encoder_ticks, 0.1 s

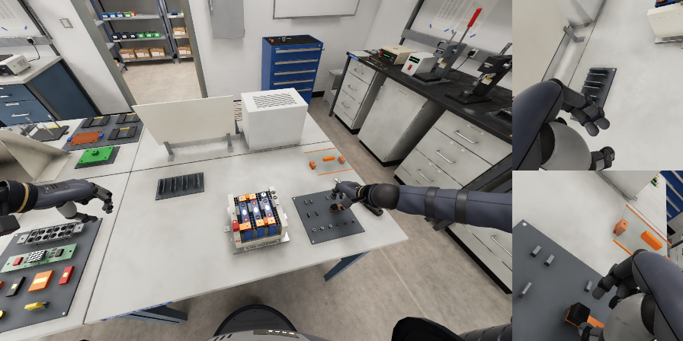R joints 84 71 -122 108 30 -29 67, 496 -343 70, 3 0 -100, 98 17 3, 18, tips 15 23 124, 16 70 125, 6 44 74, -10 40 66, -22 39 60. L joints 112 104 -114 121 97 -56 -21, 392 400 243, -1 0 -100, -82 57 0, 19, tips 15 -30 124, 24 -64 125, 7 -64 125, -10 -40 66, -22 -39 60. Torso joints 867. Base. Camera 129 -4 677, 67 -4 -74, -5 -100 0
3004,2854,659,3274,2391,1722,2809,18,15,23,124,16,70,125,6,44,74,-10,40,66,-22,39,60,3320,3231,755,3425,3149,1413,1813,19,15,-30,124,24,-64,125,7,-64,125,-10,-40,66,-22,-39,60,867,0,0,2048

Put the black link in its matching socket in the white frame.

2948,2836,684,3250,2332,1730,2864,18,15,23,124,16,69,125,6,44,75,-10,39,65,-21,39,60,3320,3231,755,3425,3149,1413,1813,19,15,-30,124,24,-64,125,7,-63,125,-10,-40,66,-21,-39,60,867,0,0,2048
